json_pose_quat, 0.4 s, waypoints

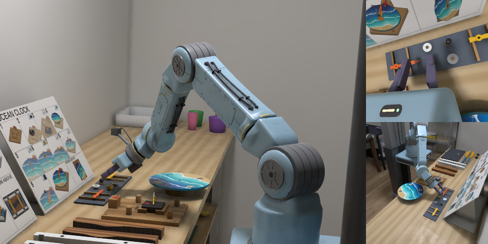R 582 -442 65, 76 -5 -64, -8 -100 -2, 35. Base. Camera 118 1311 534, 14 -98 -17, -99 -15 5
{"arm": {"position": [0.582, -0.442, 0.065], "rotation": [0.010, 0.905, -0.042, 0.423], "gripper": 0.035}, "base": [0.000, 0.000, 0.000]}

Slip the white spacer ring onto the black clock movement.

{"arm": {"position": [0.608, -0.464, 0.061], "rotation": [0.012, 0.903, -0.044, 0.427]}, "base": [0.000, -0.001, 0.000]}
